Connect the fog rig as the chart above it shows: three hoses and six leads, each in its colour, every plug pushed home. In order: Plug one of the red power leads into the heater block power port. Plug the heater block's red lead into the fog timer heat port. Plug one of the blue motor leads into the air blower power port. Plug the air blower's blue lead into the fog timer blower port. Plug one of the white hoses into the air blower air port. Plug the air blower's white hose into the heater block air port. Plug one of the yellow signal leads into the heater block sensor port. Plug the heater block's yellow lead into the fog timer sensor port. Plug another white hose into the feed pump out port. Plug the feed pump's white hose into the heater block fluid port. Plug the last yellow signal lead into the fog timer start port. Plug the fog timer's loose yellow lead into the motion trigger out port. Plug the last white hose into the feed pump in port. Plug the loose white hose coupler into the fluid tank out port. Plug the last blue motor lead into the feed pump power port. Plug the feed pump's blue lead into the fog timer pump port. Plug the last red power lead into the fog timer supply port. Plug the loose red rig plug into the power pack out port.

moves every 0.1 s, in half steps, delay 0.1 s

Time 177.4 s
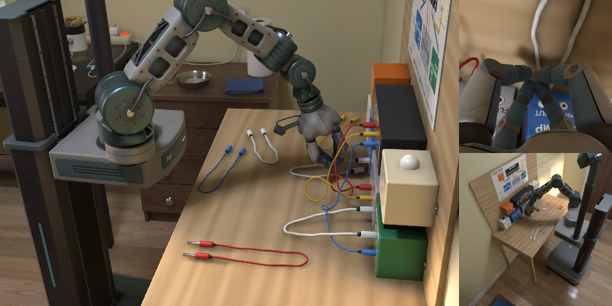C528 R555675576536593501564474573011t500480658i518500657m500510659r489500659e478570558

Rt500506500i495500500
Rt500505500i495500500r504500498
Rt500506500i495500500m500497498
R499512502t500506500i494500500
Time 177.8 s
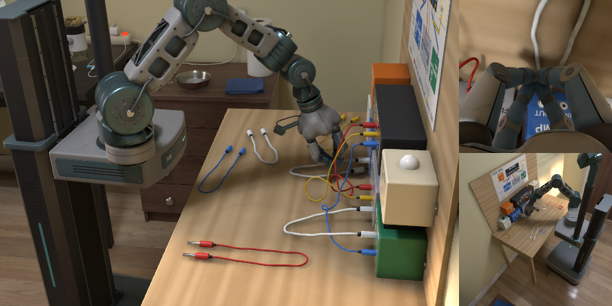C528 R555675576536593501564474573005t500486658i514500658m500510659r489500660e478570558

R499532504499500502500t500506500i494500500
R499538502t500506499i493500499
R502532501t500506497i492500496m500492496r509500495
R500520500t500507496i492500495m500491495
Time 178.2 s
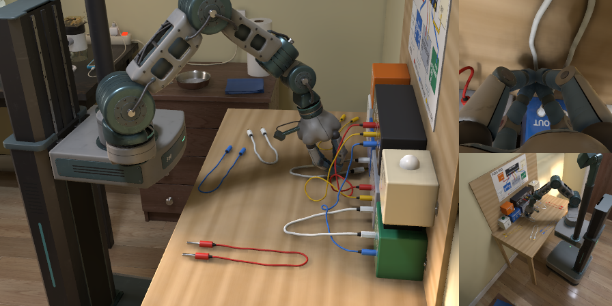C528 R555681577535594501564475573003t500489660i512500660m500511659r488500660e481572559

R500512500
R496506499t500509495i488500493m500486493r514500493
R489504493t500512494i484500492m500483491r518500491
R479504486m500483491
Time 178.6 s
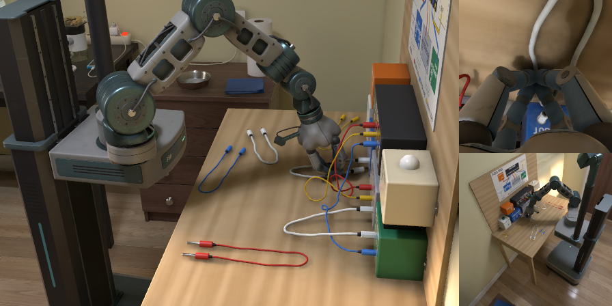C528 R555683577536593501564475573001t500490659i511500658m500510659r489500659e482573560

R466502479t500511494i485500492m500483491
R459502475r518500490
R455504474
R455504474m500482491r519500490e467490485
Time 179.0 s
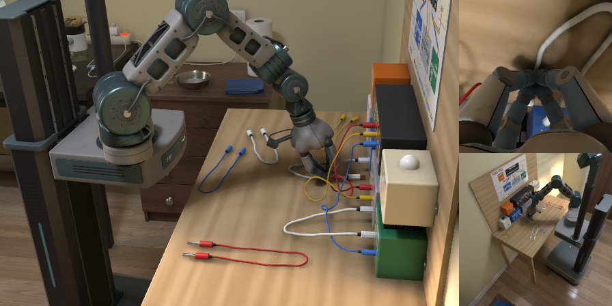C528 R550683573536593501564474573000t500490659i510500658m500510659r490500659e478571558

R457502474e469490485
R464502478e474494489
R475504485e481498493
R484494491t500510495i487500493m500485492r516500492e489494495
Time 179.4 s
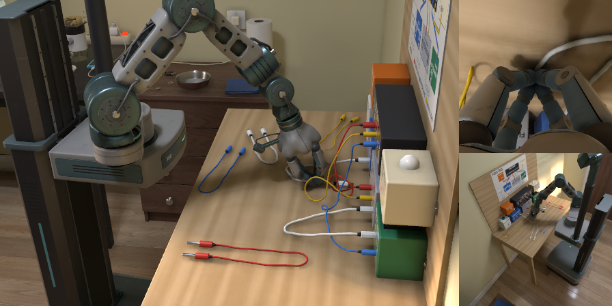C528 R541683568536593501564474573000t500490659i510500659m500509659r490500660e472569555

R493480496t500507496i491500495m500490494r510500494
R501462498t500492498i506500498m500507497r494500497
R500446500t500484499i518500499m500519498r482500498
R500452500t500483499
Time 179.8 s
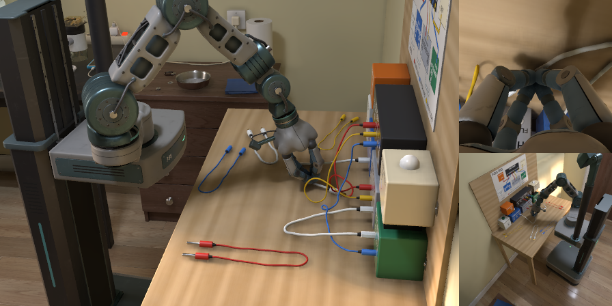C528 R539679567536593501564475573003t500489658i512500658m500511659r488500659e468566553

hold
R502496501t500495500
hold
hold
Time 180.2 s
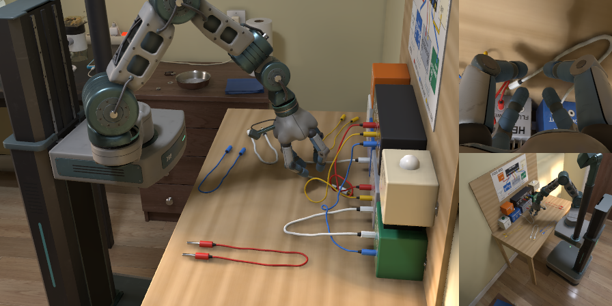C528 R539673567536593501564475573037t500472657i528500658m500528658r472500658e465563553

Ri498500500m500499500r502500500
R502496501500502500500t500504501i494500500m500495500r506500500
R504490501500506500500t500504500
R508484500499520496500t500505500i494500500m500495500r506500500
R515484500498534493500t500506500i494500500m500495500r506500500
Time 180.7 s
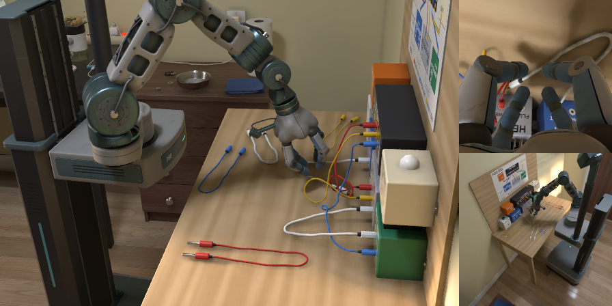C528 R540672567536593500565475571032t500474658i524500658m500525658r476500658e465563553

R520488501498546491500t500505500i494500500m500495500r506500500
R522494502499550489500t500505500i494500500m500495500r506500500
R522500502497552489500t500506500i494500500m500495500r506500500
R522502502494552490500t500505500i494500500m500495500r506500500
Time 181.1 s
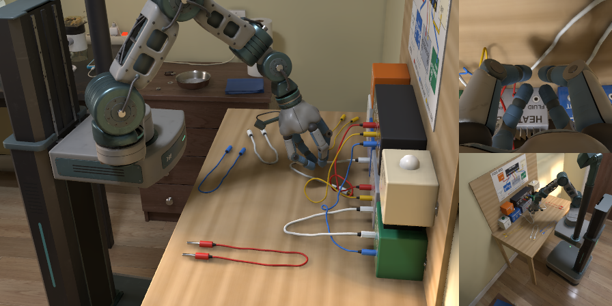C528 R544670566539591488582471549020t500481658i518500658m500520658r483500658e467564557

R524504502494552492500t500506500i494500500m500495500r506500500e536532545
R522508502492552492500t500506500i494500500m500495500r506500500
R520516501492548492500t500506500i494500500m500495500r506500500
R520522501493540494500t500507499i494500499m500494500r505500499
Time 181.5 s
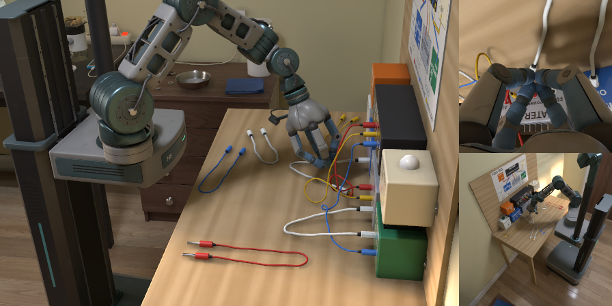C528 R548670566537588470593467515008t500487658i511500658m500514658r489500659e474569566

R515522500497524497500m500493499
R506518500499510498500t500504498m500496498r506500497
Rt500508496i490500495m500492495r510500495
hold
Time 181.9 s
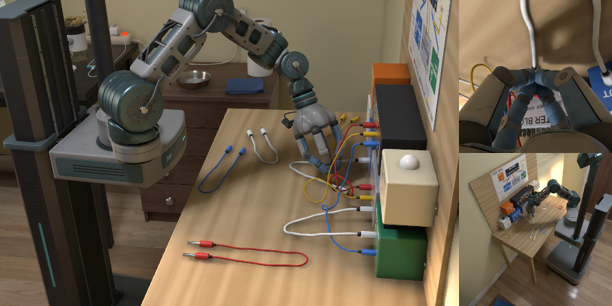C528 R551675566532586460593464498005t500489660i510500660m500512659r490500660e481575572

Rm500492496
Rt500507497
R499504498i491500496r509500496
R497522497i492500496r508500496
R495538495500498500500t500506497
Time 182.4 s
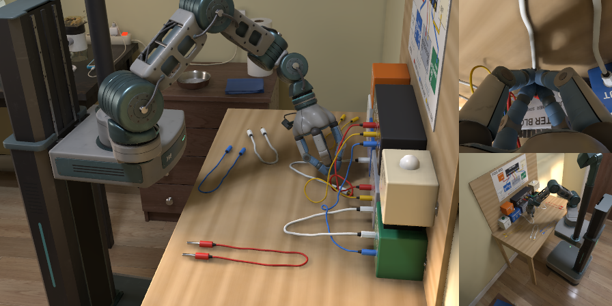C528 R551675566533586460593464498004t500489659i510500659m500512658r490500659e481575572

R497538495t500506496
R499528498
R500516500
R499510502t500508496i490500494m500491495r510500494
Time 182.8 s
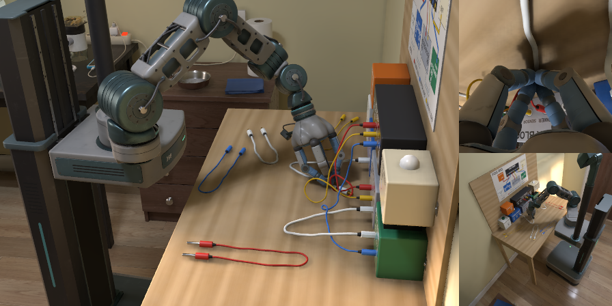C528 R551682565533586460593464499005t500489659i509500659m500512659r491500659e483578573

R501506504t500511495i486500493m500486493r515500492
R502506509t500512494i485500492m500485492r517500491
R504504516i485500492m500485492
R506504522
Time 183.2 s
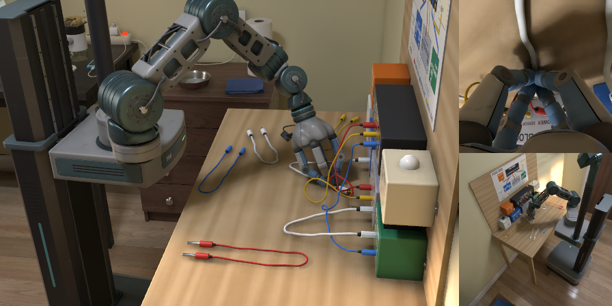C528 R551683566533586460593463498004t500489659i508500658m500512658r491500659e483579574

R507504520t500512494r517500491
R506502516
R504490509t500509496i489500494m500489494r512500493
R501476504t500502497i499500497m500496497r502500496
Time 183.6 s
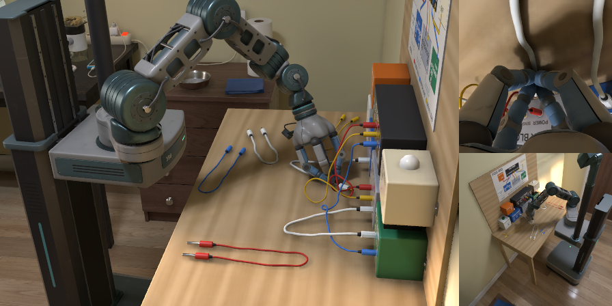C528 R552683569533586460593464499004t500489659i508500658m500512658r491500659e484580576

R499454502t500486499i516500499m500513499r484500498
R499444502t500483499i519500499m500516499r481500499
R500462500
hold
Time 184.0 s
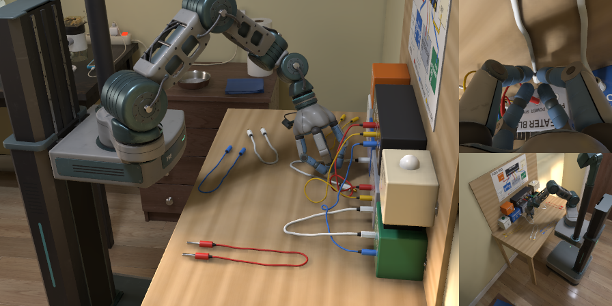C528 R552675570533586461593464499024t500478658i520500658m500521657r480500657e482575574

hold
hold
R505494497497500497500
R508492492491498494500e498508508
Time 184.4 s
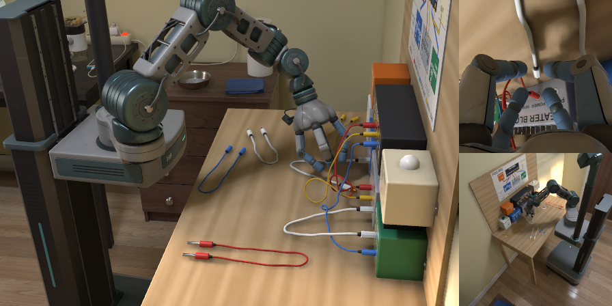C528 R552673570533586460593464499037t500472658i528500658m500528657r472500658e481574574

R509492488487496488500e496512514
R510494484482494483500e497516520
R515498483478494482500
R517500482480494482500
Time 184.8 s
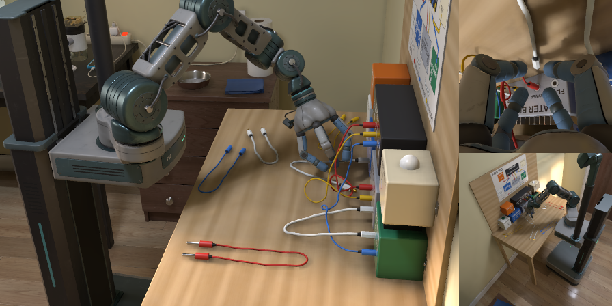C528 R555672567541579454590456505038t500471658i528500658m500528657r472500658e481576576

R514502485489496489500
R507502488
R504502493
hold
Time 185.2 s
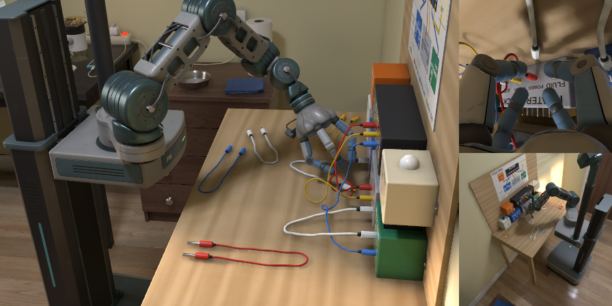C528 R558672564548571448586450511038t500471658i528500658m500528657r472500658e482579579

hold
R500500500
R501502498t500501500i499500500r501500500
R505508495t500506498i492500497m500493498r509500497
R509516490500498500500t500502500i498500500m500498500r502500500
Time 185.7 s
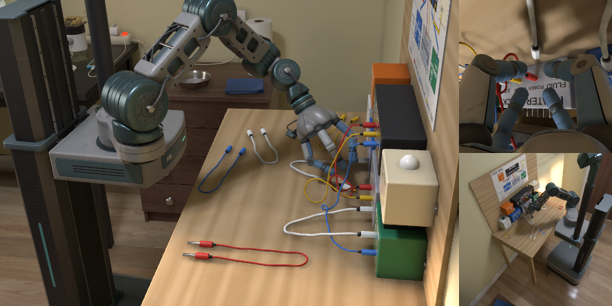C528 R558672563548571448586450511037t500472658i528500657m500528657r472500658e482579579

R512526485500494500500t500506497i490500496m500490496r510500496
R513534483500492500500t500499501i502500501m500501501r498500501
R509532488500494500500
R505524495
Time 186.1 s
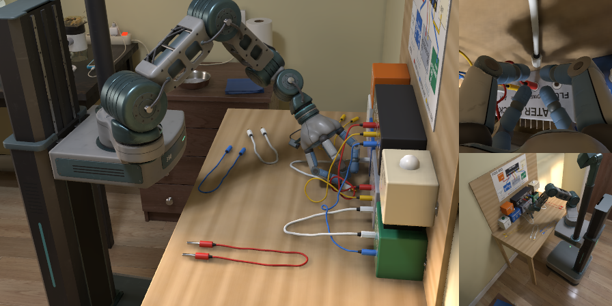C528 R561678560550571450586450515028t500476657i522500656m500522656r478500656e484582578

R502518499
R500518500
R500516500
R500512500t500505500i496500500m500496500r505500500
